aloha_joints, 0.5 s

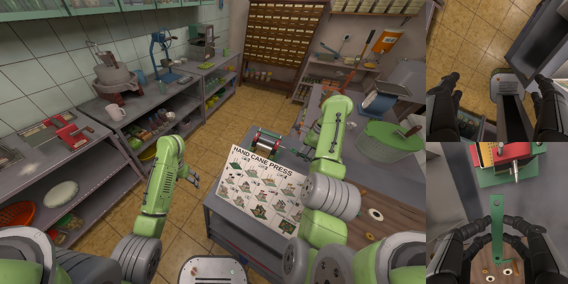R joints 26 17 84 12 60 -148 76, 535 -418 179, 0 0 -100, 75 -67 0, 14, tips 19 -14 146, 18 16 146, -18 15 146, -18 -15 146. L joints -8 -37 96 55 117 151 -145, 435 148 88, 0 0 -100, 0 -100 0, 126, tips 18 74 147, 18 -74 147, -18 -74 147, -18 74 147. Torso joints 673. Base. Camera 114 -1 701, 69 1 -72, 1 -100 0
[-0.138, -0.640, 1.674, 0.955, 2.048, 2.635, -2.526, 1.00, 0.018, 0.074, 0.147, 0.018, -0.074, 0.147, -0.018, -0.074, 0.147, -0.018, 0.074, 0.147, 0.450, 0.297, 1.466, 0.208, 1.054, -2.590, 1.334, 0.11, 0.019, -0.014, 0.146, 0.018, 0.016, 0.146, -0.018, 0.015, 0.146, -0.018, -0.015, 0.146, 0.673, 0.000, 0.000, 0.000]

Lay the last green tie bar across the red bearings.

[-0.138, -0.644, 1.682, 0.954, 2.043, 2.642, -2.532, 1.00, 0.018, 0.074, 0.147, 0.018, -0.074, 0.147, -0.018, -0.074, 0.147, -0.018, 0.074, 0.147, 0.227, 0.694, 1.044, 0.212, 1.007, -2.528, 1.402, 0.00, 0.019, 0.016, 0.128, 0.018, -0.027, 0.116, -0.018, -0.027, 0.116, -0.018, 0.027, 0.116, 0.671, 0.000, 0.000, 0.000]
